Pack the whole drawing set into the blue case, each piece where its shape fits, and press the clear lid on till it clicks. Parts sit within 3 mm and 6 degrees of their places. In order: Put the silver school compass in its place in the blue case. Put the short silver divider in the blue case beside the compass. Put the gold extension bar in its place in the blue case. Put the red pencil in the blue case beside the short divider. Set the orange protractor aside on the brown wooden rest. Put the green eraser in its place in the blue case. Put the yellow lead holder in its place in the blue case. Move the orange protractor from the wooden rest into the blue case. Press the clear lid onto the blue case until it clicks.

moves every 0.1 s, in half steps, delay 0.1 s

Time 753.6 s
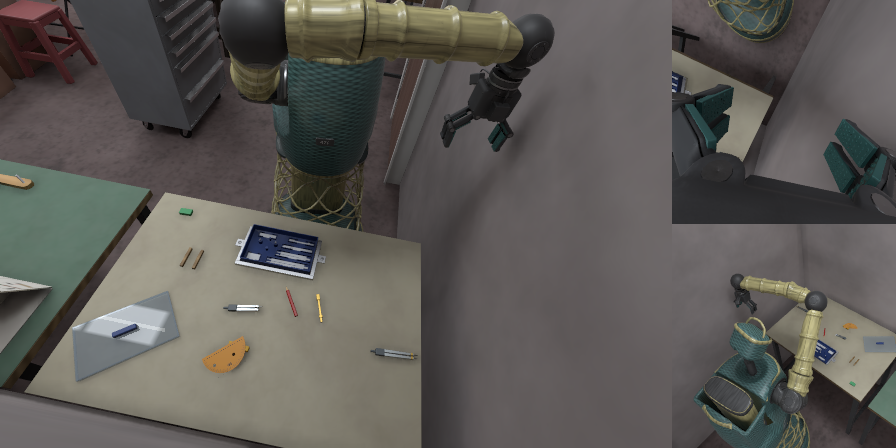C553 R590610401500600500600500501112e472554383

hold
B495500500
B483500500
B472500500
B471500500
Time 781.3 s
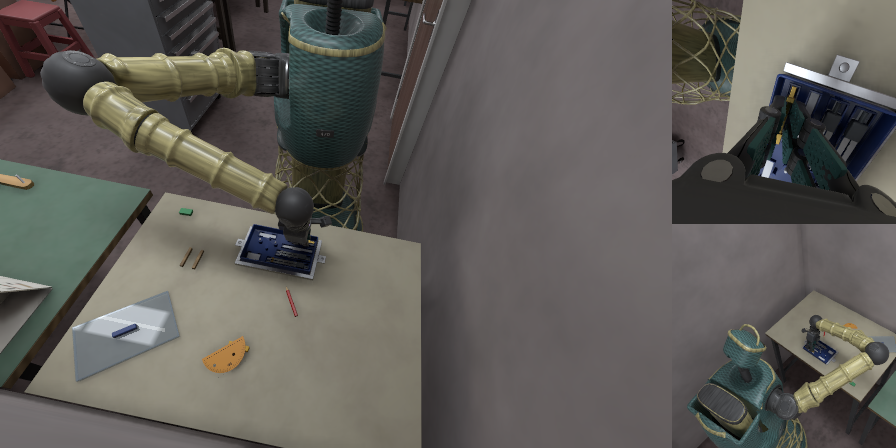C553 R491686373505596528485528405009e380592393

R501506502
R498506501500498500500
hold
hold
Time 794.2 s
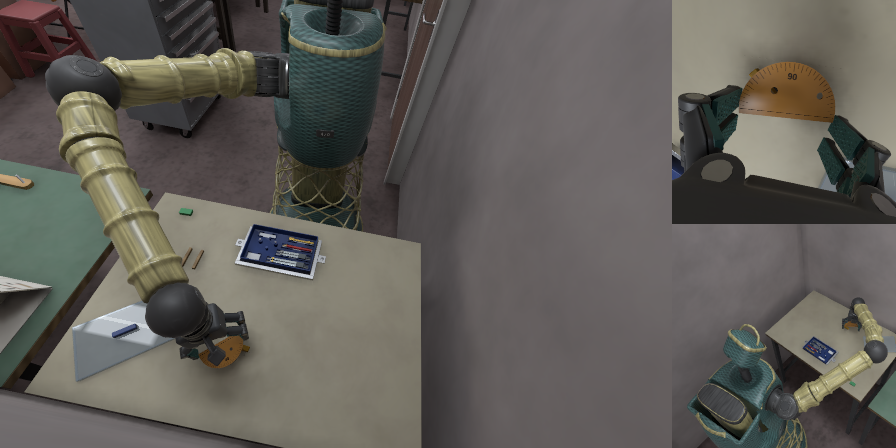C553 R450681301508599509409511461099e381592392

R438462585493466497500
R434480593495462496500
R433490596495462496500
R433496596493464497500
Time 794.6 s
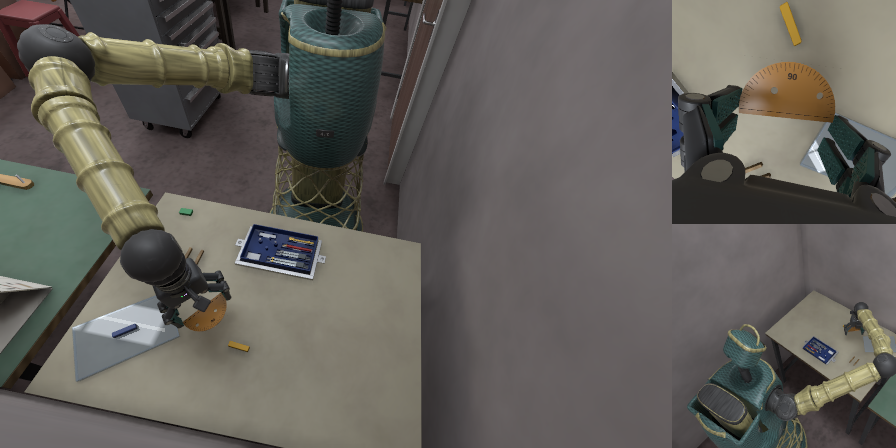C553 R436672320509600504423509437099e357589414

R433502596494464499500
R433508596494462499500
R434514593493462500500
R434530591493462500500
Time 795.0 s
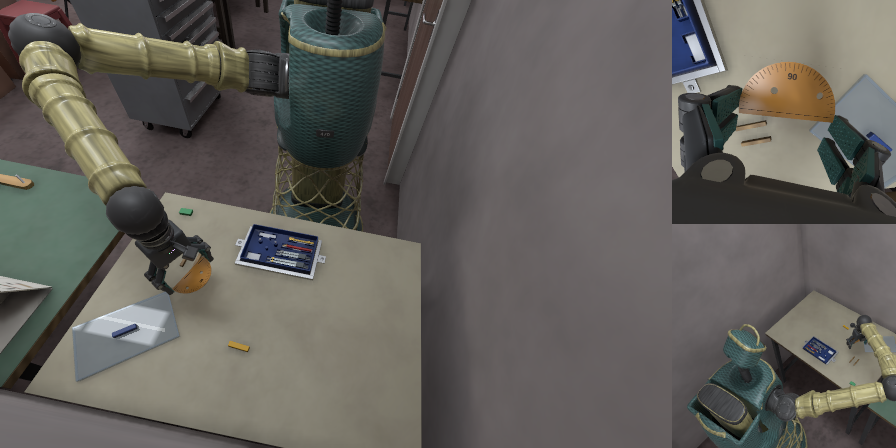C553 R421673340510600500443506418099e339596435

R440546584494464499500
R456562563496470501500
R471570542496478501500
R488560521
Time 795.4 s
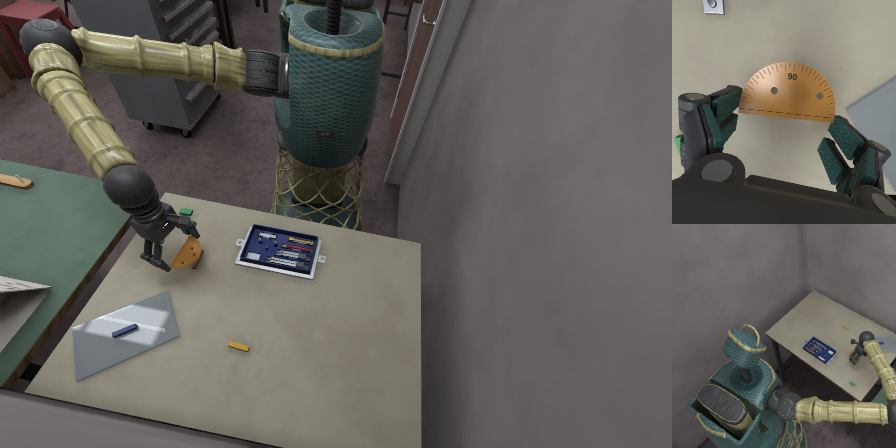C553 R411681355510599497463501407099e330605448

R497542510e493520505
R501522502e499512496
hold
hold
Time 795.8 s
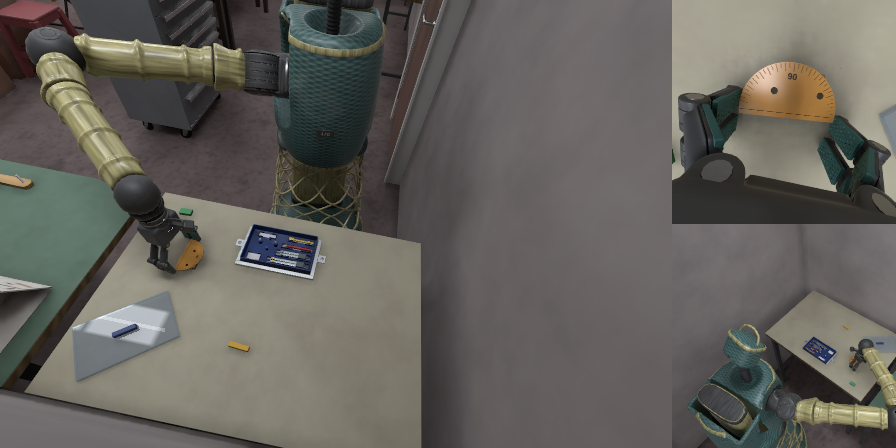C553 R409691358510599497467500406099e329609450

hold
R500498500500498500510
R500498500500498500507
R500498500500500500500
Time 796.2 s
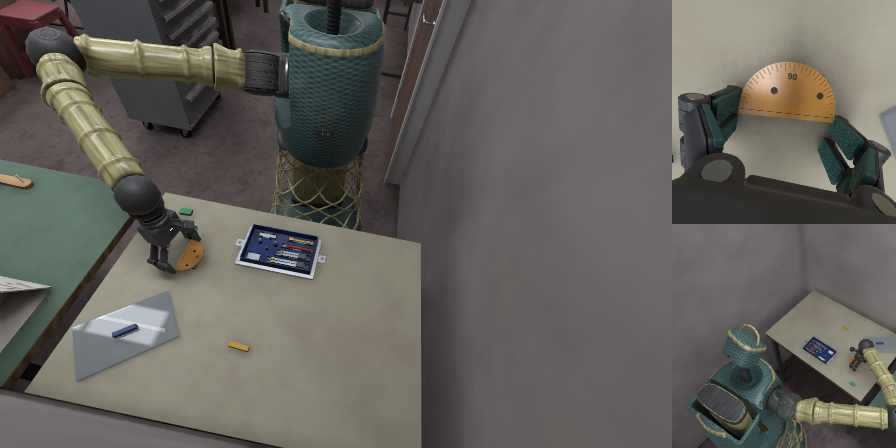C553 R409691358510599497467500405103e328610450

hold
R501484502
R502454503
R498432526500496503500
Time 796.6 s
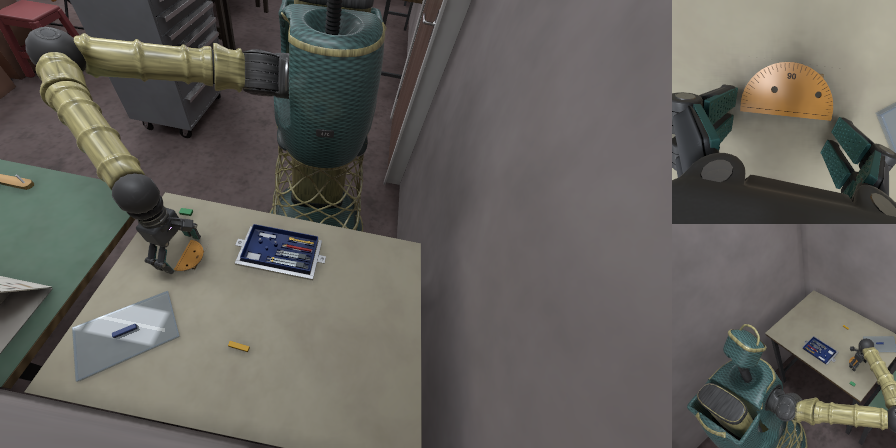C553 R409687358510599497467500406106e328609451

R491424563502486506500
R483440598503480508460
R478468618502478510460
R479498620502478510460
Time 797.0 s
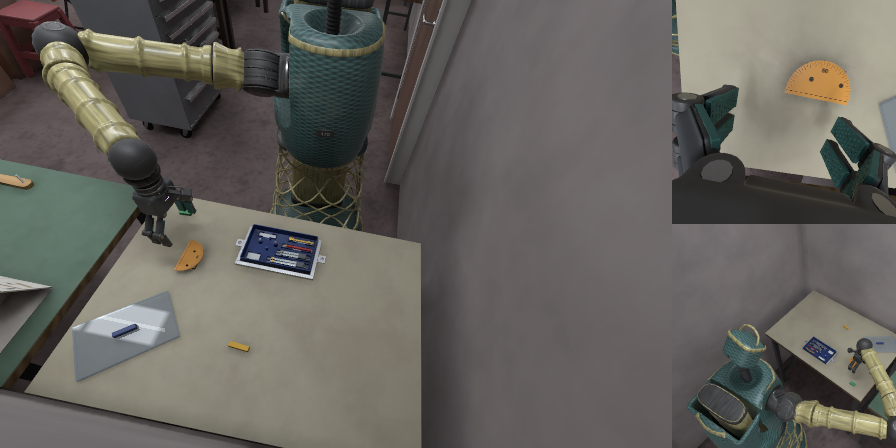C553 R406675373506600498477499403098e324611462

R480516614504480509460
R485526589505484507474
R492534555
R497528524504496502500
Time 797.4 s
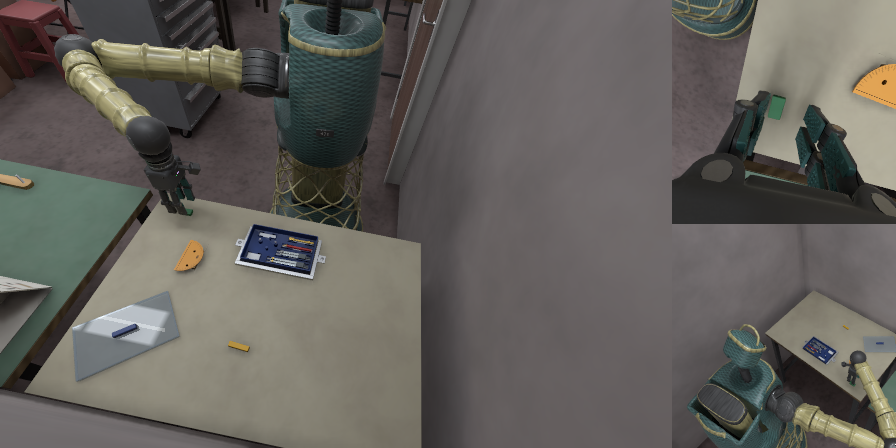C553 R402679394501600499490499401044e319626480

hold
R501502502
hold
hold
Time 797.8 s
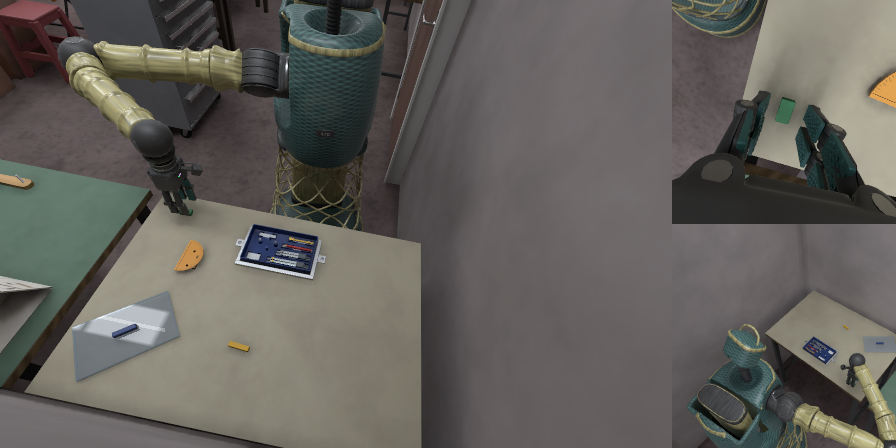C553 R402681395500600500491500400044e319628482

R499514498
R498528497
R499530498
R500524500
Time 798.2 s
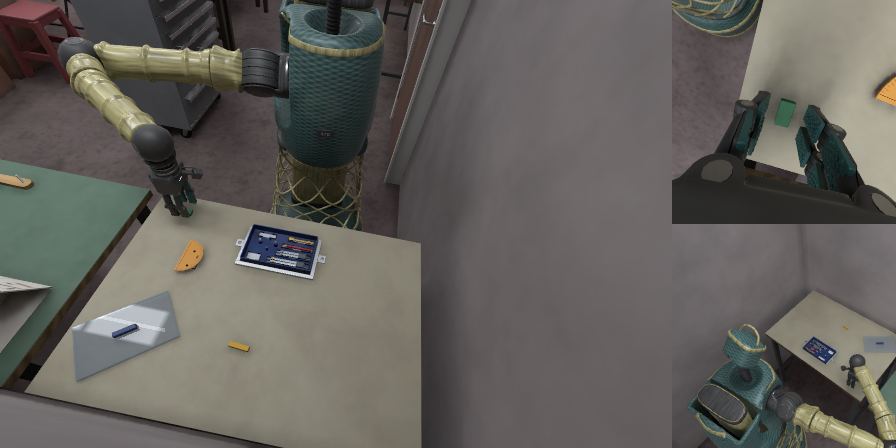C553 R401685395500600501491501400044e319629482

R500516500
R500510500500500500469
hold
hold
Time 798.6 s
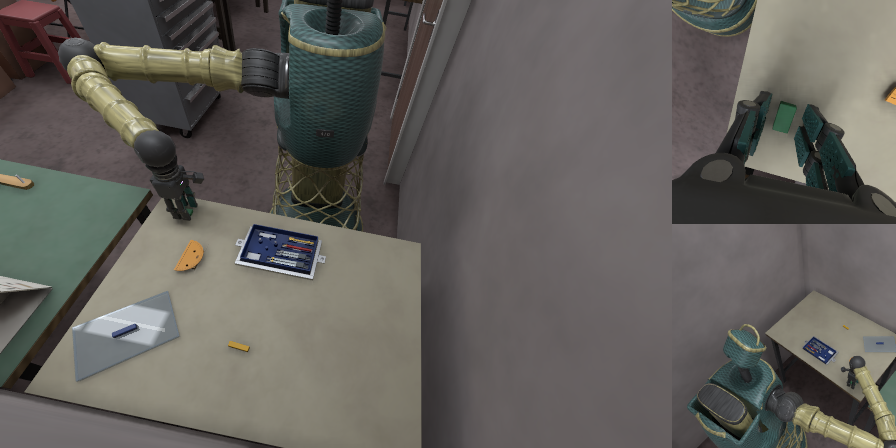C553 R401689395500600501491501400032e319629482

hold
R503494500
R504470499
R513444494498502501500
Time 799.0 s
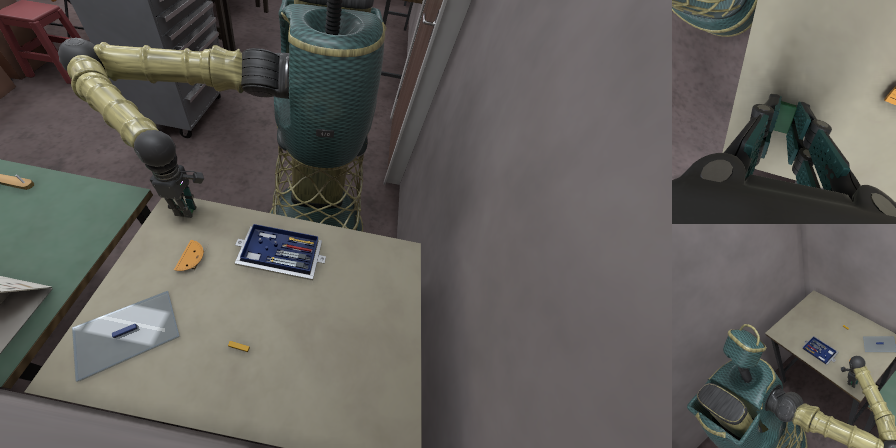C553 R401686395500600501491501400020e319629482

R544430476492502503504
R579434459489502505500
R598454448486504508500e536394389
R607474444484504509500e547402379
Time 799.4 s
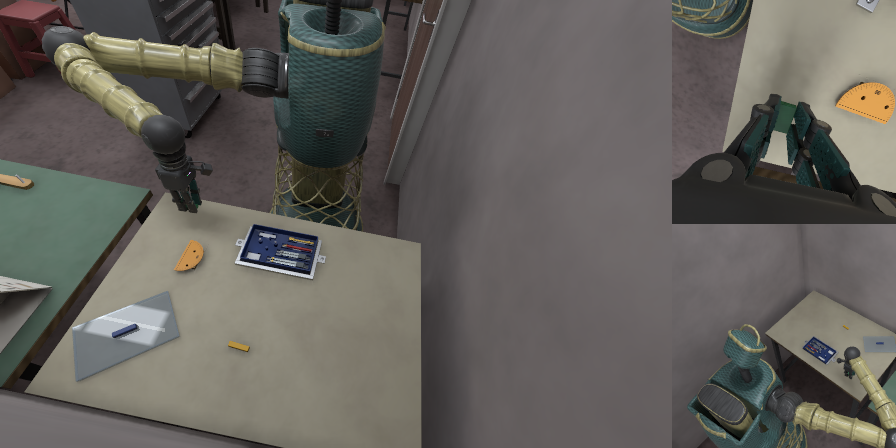C553 R415674387496600494489493401020e323612465

R609488443483504507500e560402377
R608496441482504505500e573408378
R611502442482504505500e584418377
R613508442482504505500e593432375
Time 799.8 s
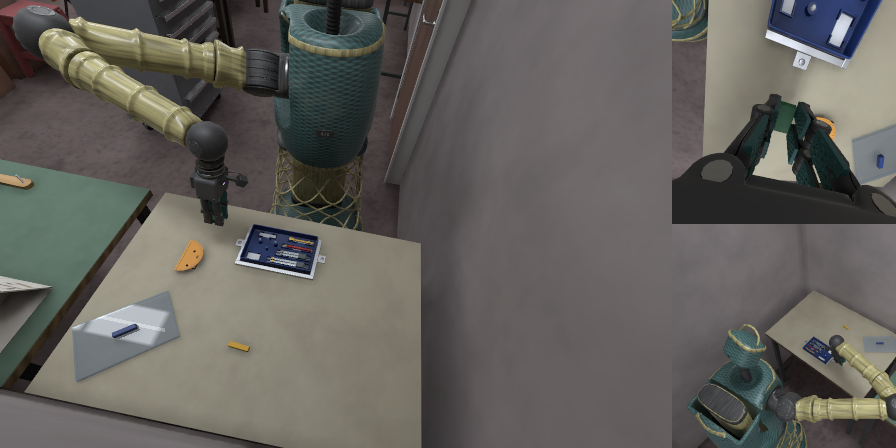C553 R435672377490598483487482403020e334596445

R606516445482502505500
R595524450485502506500
R568530464490502502500
R539532480
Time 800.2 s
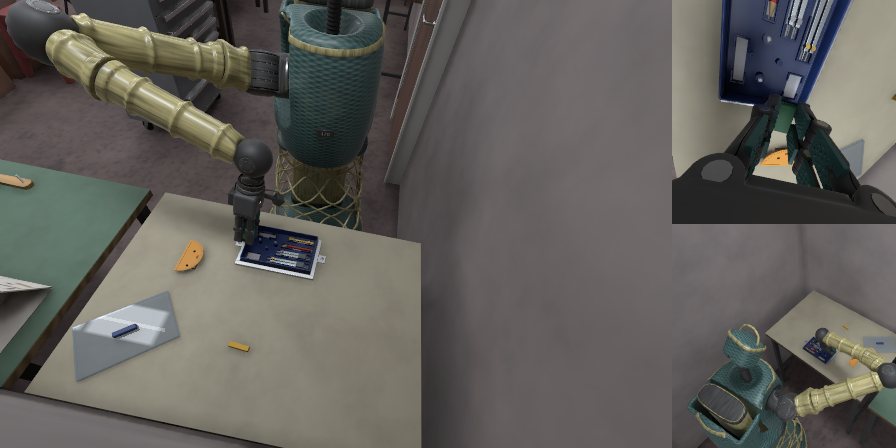C553 R457676366485595473486471405020e355583419

R513524491
hold
hold
R501500502
